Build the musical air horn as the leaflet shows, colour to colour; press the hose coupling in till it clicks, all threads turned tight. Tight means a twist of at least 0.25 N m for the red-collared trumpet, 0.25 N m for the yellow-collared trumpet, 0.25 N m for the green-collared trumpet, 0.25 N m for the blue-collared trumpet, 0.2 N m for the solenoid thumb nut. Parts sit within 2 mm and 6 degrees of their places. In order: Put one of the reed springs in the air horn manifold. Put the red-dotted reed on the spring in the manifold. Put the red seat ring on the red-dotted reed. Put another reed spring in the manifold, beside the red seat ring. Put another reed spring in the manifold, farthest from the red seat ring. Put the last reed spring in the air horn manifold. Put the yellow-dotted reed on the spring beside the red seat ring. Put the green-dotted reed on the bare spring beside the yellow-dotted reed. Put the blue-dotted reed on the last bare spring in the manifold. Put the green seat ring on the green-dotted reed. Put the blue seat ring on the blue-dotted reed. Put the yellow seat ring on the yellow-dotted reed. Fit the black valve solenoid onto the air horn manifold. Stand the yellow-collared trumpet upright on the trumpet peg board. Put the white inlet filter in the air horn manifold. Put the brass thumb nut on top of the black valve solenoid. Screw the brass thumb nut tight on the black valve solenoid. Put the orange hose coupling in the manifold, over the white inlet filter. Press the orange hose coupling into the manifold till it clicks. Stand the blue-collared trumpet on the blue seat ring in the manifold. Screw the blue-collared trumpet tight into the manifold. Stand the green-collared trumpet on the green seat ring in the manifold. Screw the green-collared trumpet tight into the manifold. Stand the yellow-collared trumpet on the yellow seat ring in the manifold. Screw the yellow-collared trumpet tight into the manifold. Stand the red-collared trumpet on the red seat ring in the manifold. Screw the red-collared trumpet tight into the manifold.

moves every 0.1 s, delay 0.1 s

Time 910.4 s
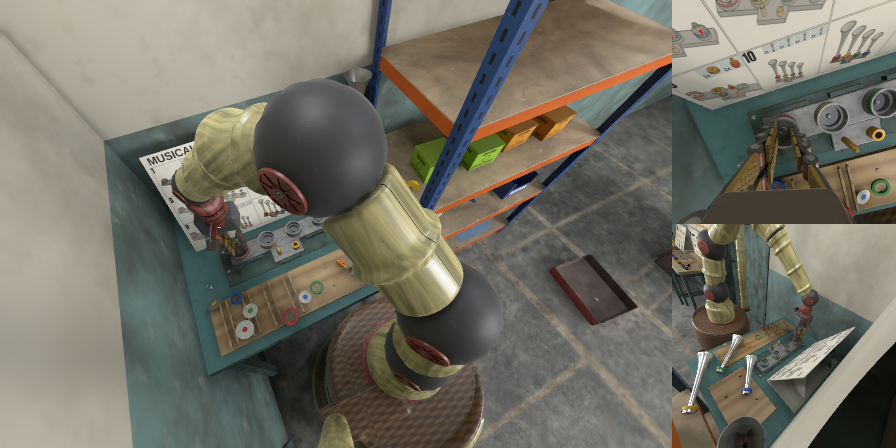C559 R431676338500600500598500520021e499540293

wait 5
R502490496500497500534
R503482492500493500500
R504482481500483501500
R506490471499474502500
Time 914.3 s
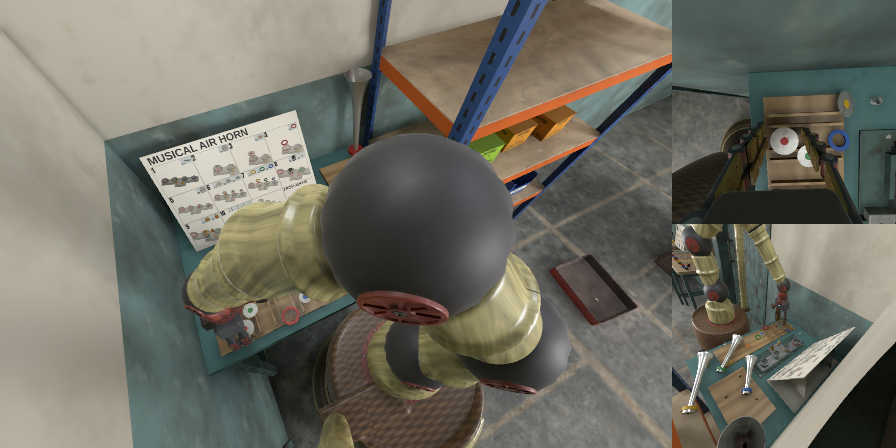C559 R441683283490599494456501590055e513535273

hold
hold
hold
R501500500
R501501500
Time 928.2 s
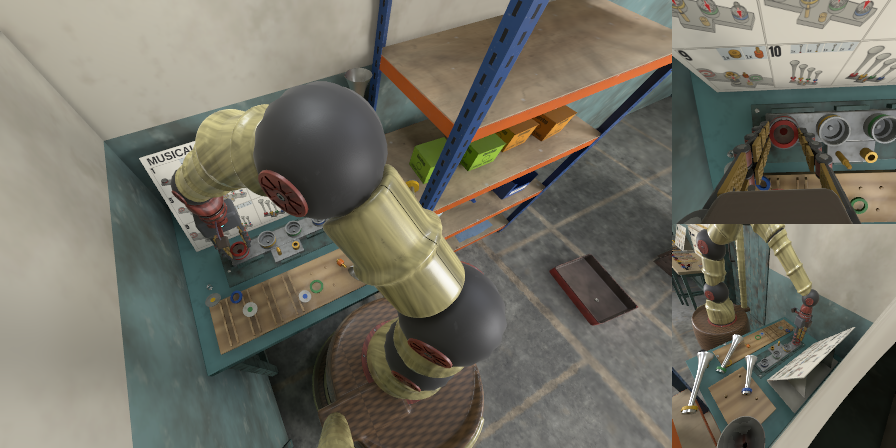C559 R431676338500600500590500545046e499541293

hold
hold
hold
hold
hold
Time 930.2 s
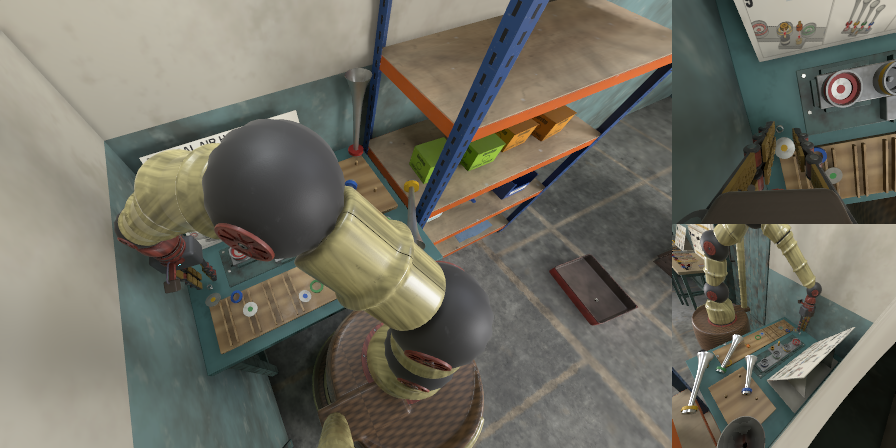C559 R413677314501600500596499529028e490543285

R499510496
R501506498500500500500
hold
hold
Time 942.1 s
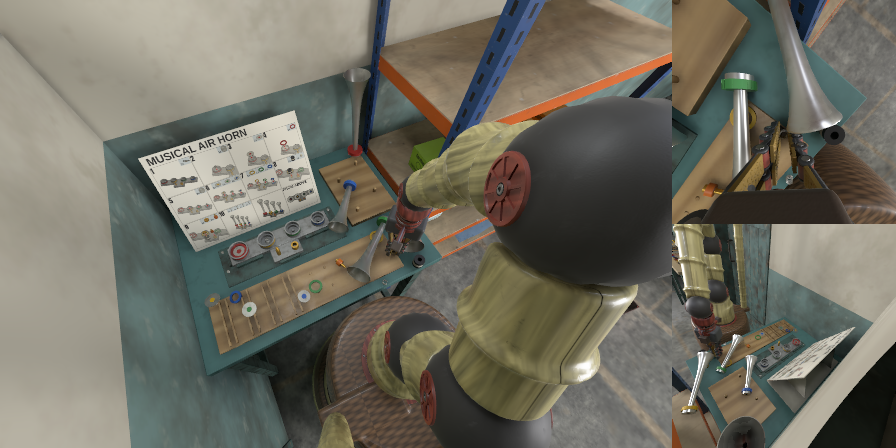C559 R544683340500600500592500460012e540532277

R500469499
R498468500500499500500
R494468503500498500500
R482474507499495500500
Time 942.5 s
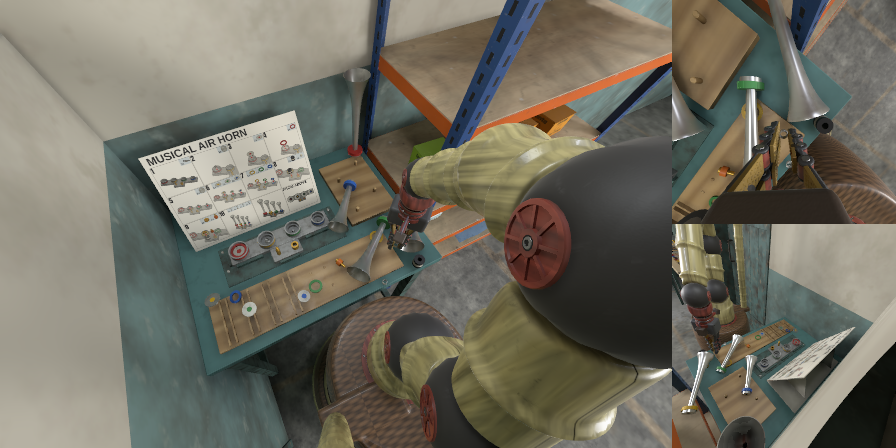C559 R543671340500600501592500461012e539530267

R465485511499490501500
R452494512499487501500
R446499508500486501500
R444499507500485501500
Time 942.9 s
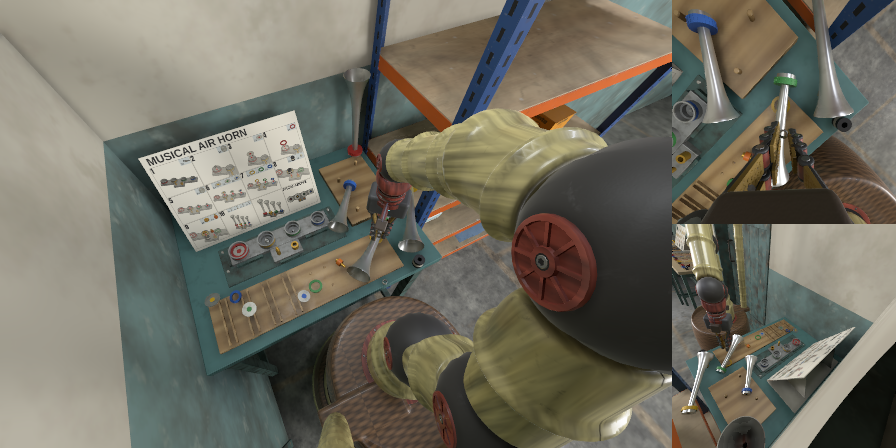C559 R528666344501600500597499474012e539529266

R445499507500485501500
R447499514500484502500
R449500521500484502500
R454501528500485502500
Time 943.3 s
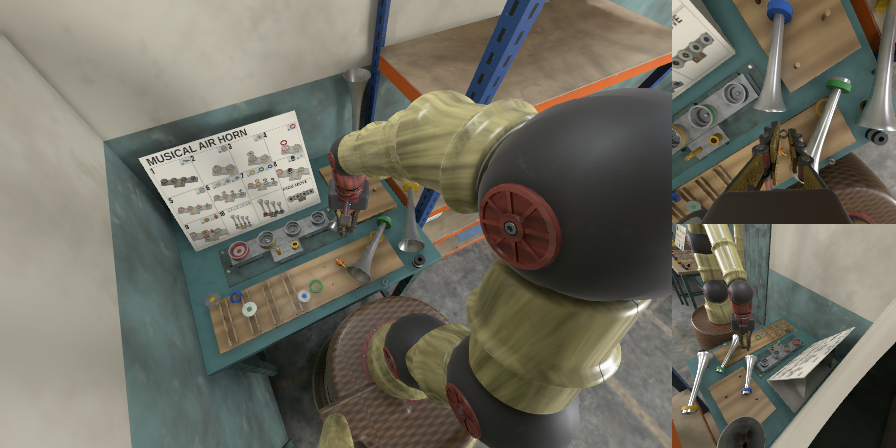C559 R506666349501600500600499496012e536529274

R461502534500486502500
R470503532500487502500
R480504525500491501500
R488506515501494501500
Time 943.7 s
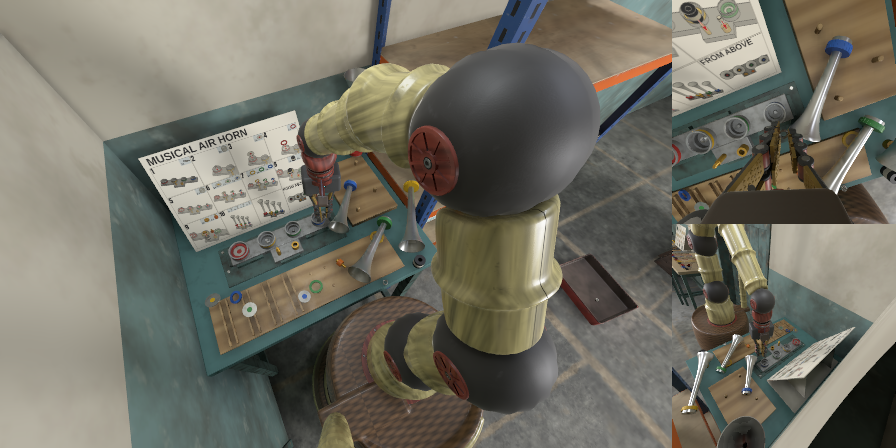C559 R491667361501600499599499515012e528532288

R493507510501496501500
R496509506
R498511503500499501500
R500512501
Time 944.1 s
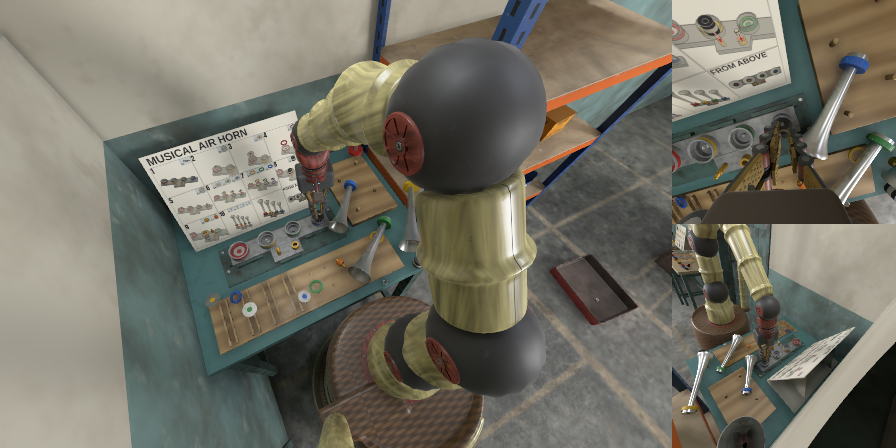C559 R488670366500600500598500519012e525534295

R501511500
R501508500
hold
hold
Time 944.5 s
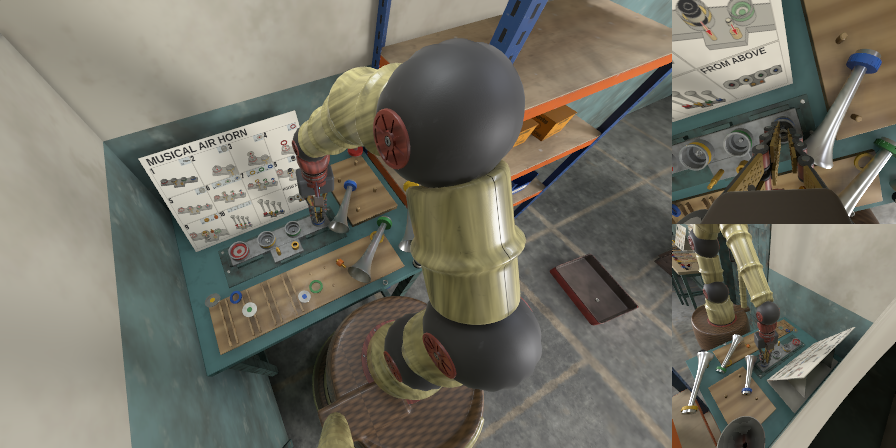C559 R487675366500600499598500520012e523535297

hold
hold
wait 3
R501501499
R500503499
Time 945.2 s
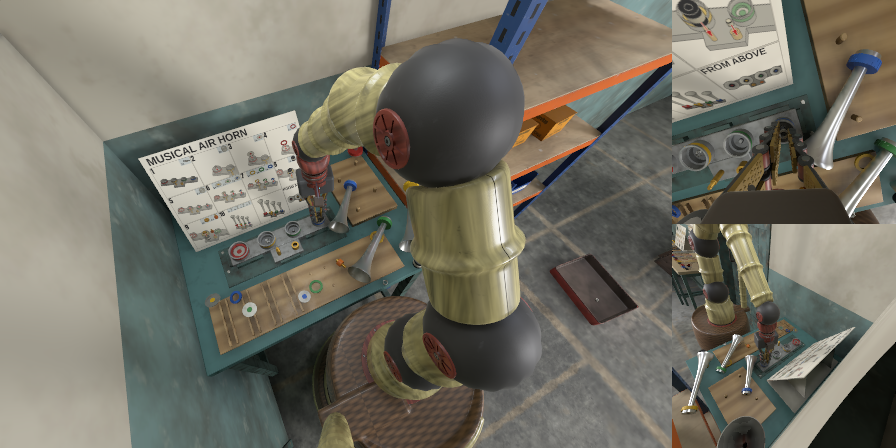C559 R487675366500600500598500520012e523535298

hold
hold
hold
hold
R502499500
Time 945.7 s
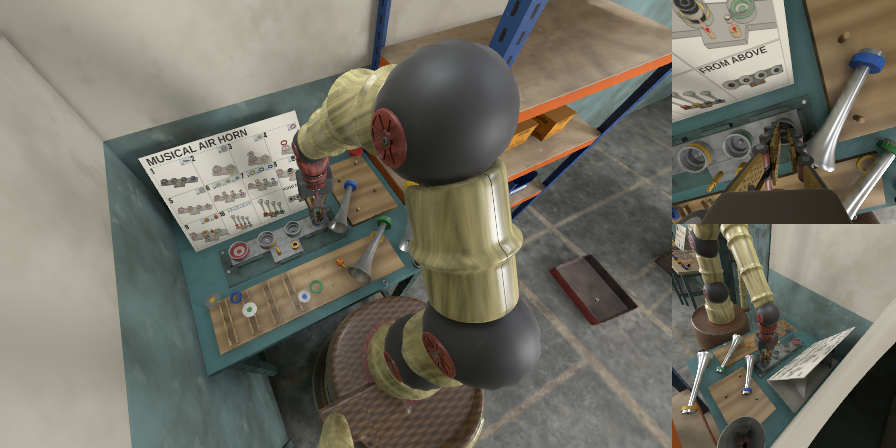C559 R487676366500600500598500520012e523536298

hold
hold
hold
R501498499500500500509
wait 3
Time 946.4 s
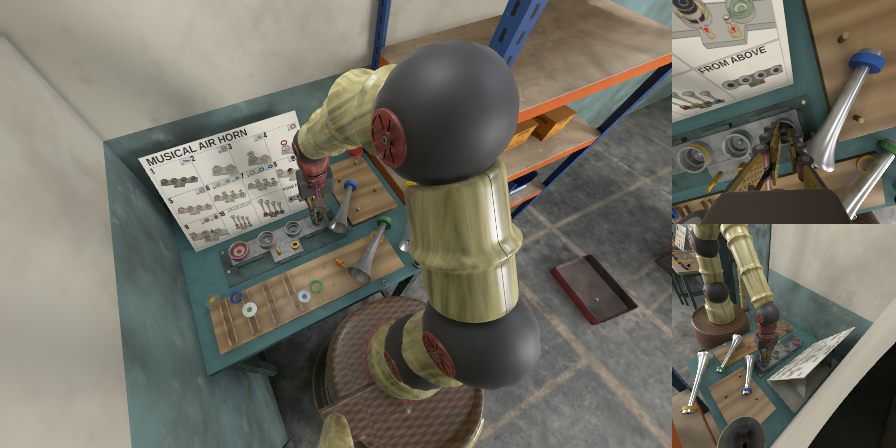C559 R487676366500600500598500520012e523536298

hold
hold
hold
hold
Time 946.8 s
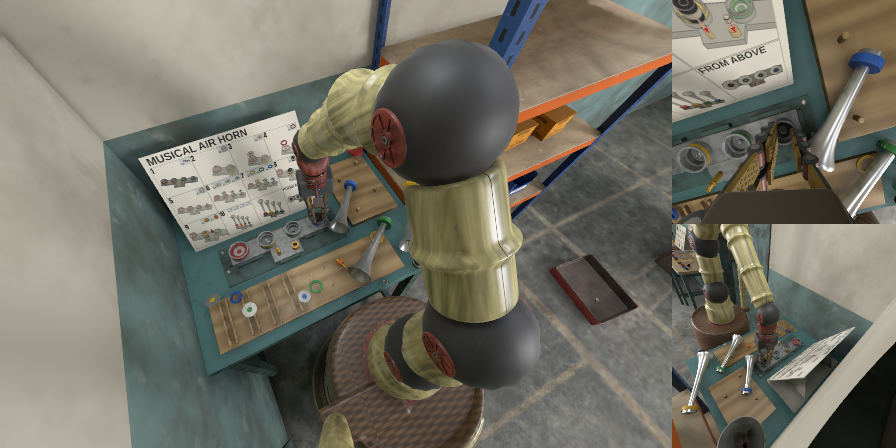C559 R487676366500600500598500520021e523536298

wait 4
R501489500500500500503
R502477499
R505462496501498500500
R510455490500496500500
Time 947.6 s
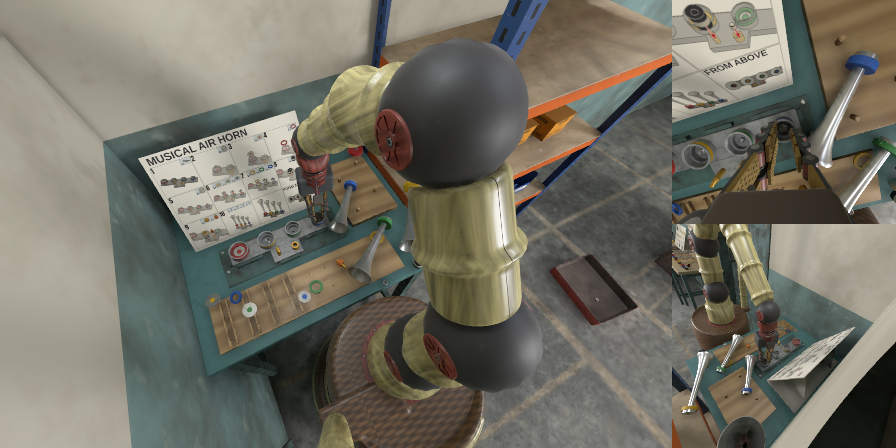C559 R487672366500600500598500520021e524534296

R520461480500493500500
R531474470500489500500
R537488463499486500500
R539495461499485500500
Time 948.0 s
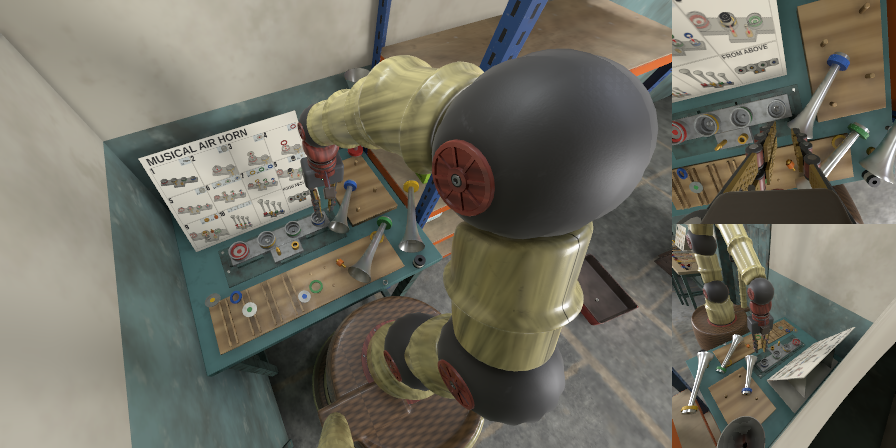C559 R493658360500600501596500527024e533529280

R539499461499485499500
R540499461500485499500
R540499461500485499500
R540499460499485499500
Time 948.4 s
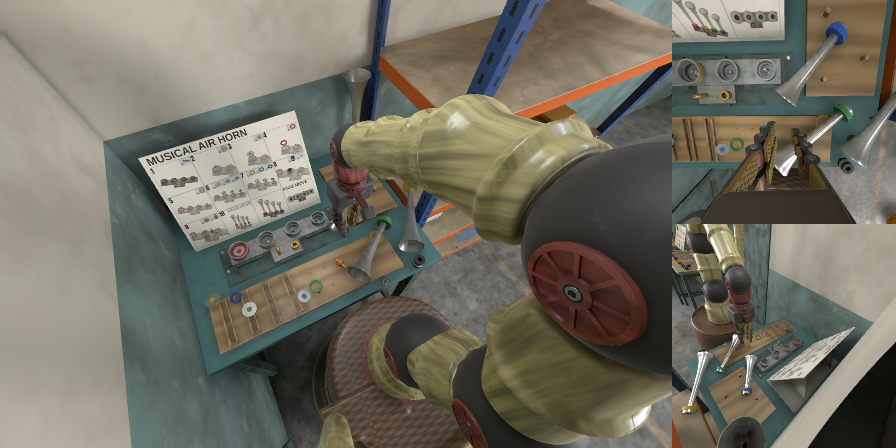C559 R510657343499600501587501549024e541528262

R540499460499485499500
R540501461499485499500
R537508464499487498500e497512458
R532517468499488498500
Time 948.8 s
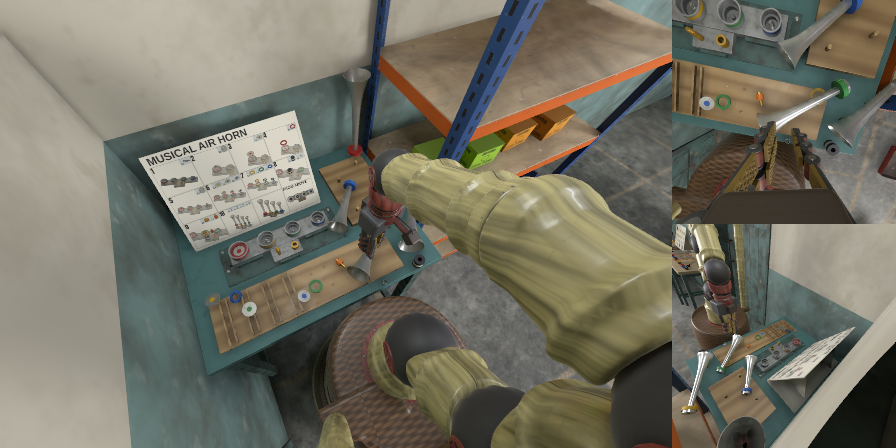C559 R526657327498600501575501566024e544531242

R524527476499491498500
R515533486500494499500
R508538494
R504538497
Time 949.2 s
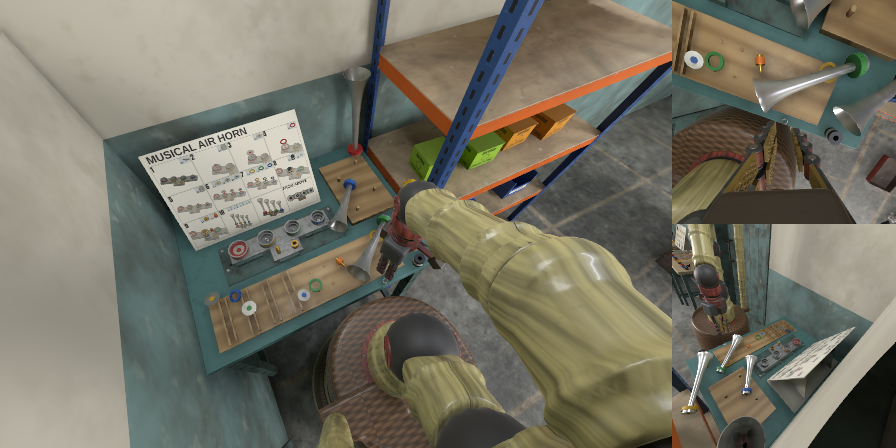C558 R536666318499600500566500576024e541533236

R502532499
R501523499
R501511500
hold
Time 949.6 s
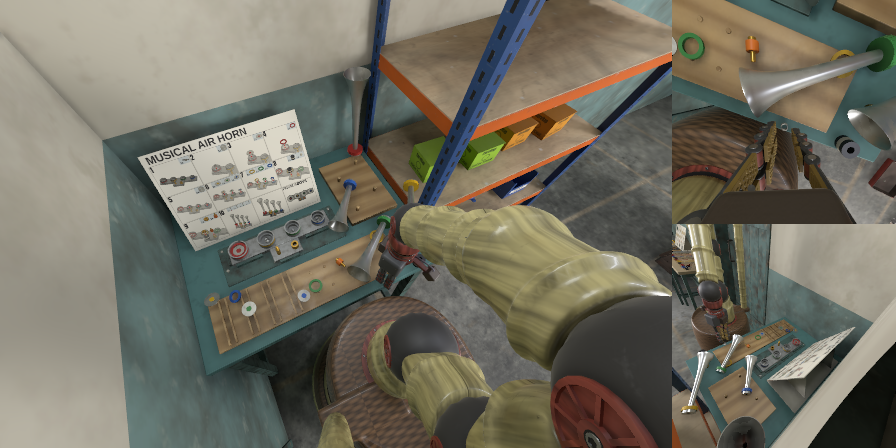C559 R536680317500600500565501576024e540532248

hold
R501499499500500500500
hold
hold
